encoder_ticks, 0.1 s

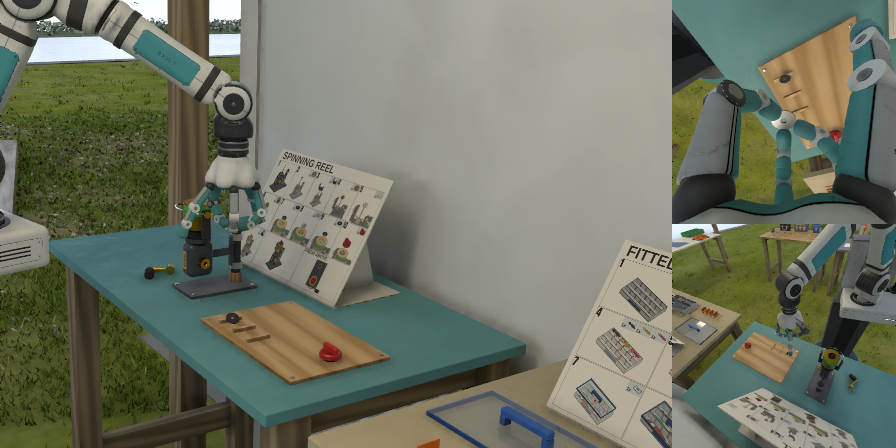R joints 42 16 107 -1 57 50, 427 -336 186, 0 -1 -100, -4 -100 1, 21, tips 0 -18 133, 94 -31 143, 11 15 133, -11 15 133, -94 -31 142. Torso joints 675. Camera -685 -1595 655, 72 64 -26, 67 -74 4
2530,2230,3261,2042,2700,2621,21,0,-18,133,94,-31,143,11,15,133,-11,15,133,-94,-31,142,675

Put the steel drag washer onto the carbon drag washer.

2470,2188,3291,2050,2711,2686,6,0,-15,130,94,-31,143,11,14,132,-10,11,130,-93,-31,143,675
